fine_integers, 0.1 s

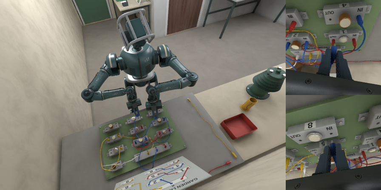R 418 -89 88, 61 11 -79, -18 98 0, 12. L 501 46 157, 53 4 -84, 12 99 12, 12. Base. Camera 914 -44 1005, -60 3 -80, 16 98 -9
41823,-8882,8773,-2217,24706,743,1232,50059,4648,15704,1959,25738,1148,1231,0,0,0

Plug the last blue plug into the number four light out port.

41823,-8877,8765,-2218,24704,740,38,49662,3825,11124,425,25758,149,0,4,-2,-1
